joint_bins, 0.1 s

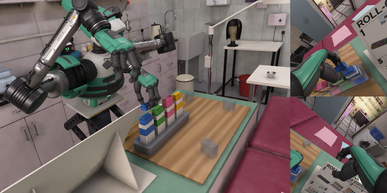R joints 113 57 -51 99 77 -107 35, 522 -281 359, 1 0 -100, 100 -1 1, 38, tips 15 20 125, 24 73 125, 6 73 126, -10 41 66, -21 39 59. L joints 121 0 -85 90 70 -96 89, 481 -149 200, 1 0 -100, -100 -2 -1, 21, tips 16 -30 124, 24 -65 125, 6 -65 125, -11 -43 56, -22 -42 51. Torso joints 160. Base. Camera 929 -701 546, -58 71 -40, 79 60 -9

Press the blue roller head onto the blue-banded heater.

128 128 128 128 128 128 128 100 128 128 128 128 128 128 128 128 128 128 128 128 128 128 128 126 127 126 128 126 129 127 16 128 128 128 128 128 128 128 128 128 128 128 128 128 128 128 128 128 128 128
